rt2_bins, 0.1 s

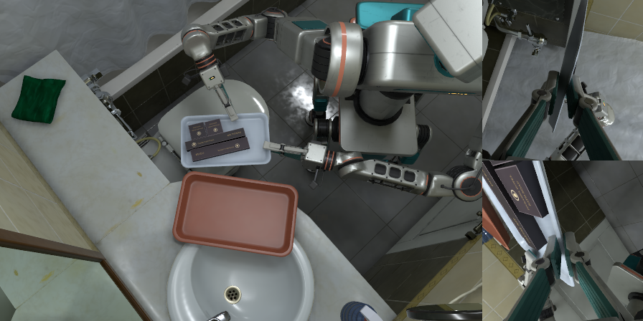R 229 -565 13, 63 47 -62, -66 -8 -74, 6. L 332 -443 8, -21 -97 -10, 1 -11 99, 13. Camera 762 -509 1230, -30 -2 -95, -6 100 0

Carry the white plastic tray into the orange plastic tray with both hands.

0 129 133 129 128 128 128 255 128 133 129 128 127 131 236
